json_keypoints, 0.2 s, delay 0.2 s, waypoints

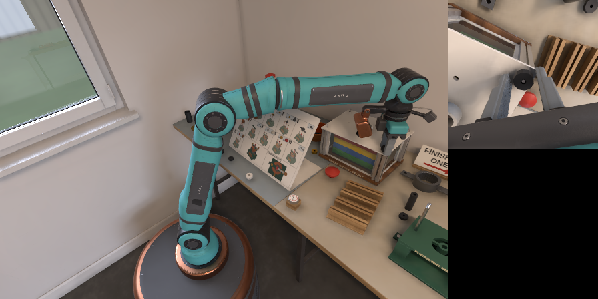R 711 -366 171, 0 0 -100, -71 -70 0, 34. Base. Camera -32 -697 754, 33 73 -60, 85 -51 -15
{"arm": {"points": [710.7, -366.3, 290.8, 729.9, -346.9, 170.8, 691.6, -384.8, 170.7]}, "base": [0.0, 0.0, 0.000]}

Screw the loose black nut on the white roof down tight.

{"arm": {"points": [710.0, -366.4, 290.4, 726.1, -354.9, 170.5, 694.0, -376.8, 170.4]}, "base": [0.0, 0.3, 0.000]}
